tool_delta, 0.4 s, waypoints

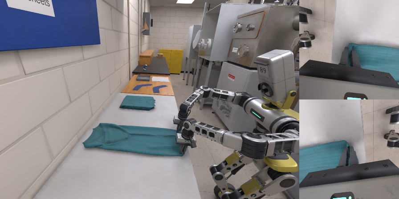R 244 635 848, -9 100 1, 99 9 -7, 6. L 226 635 641, -9 100 1, -99 -9 7, 8. Base. Camera 1501, 2 41 91, 100 -4 0

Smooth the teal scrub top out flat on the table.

R500498503500500500501 L501503502500500500498 B500500500
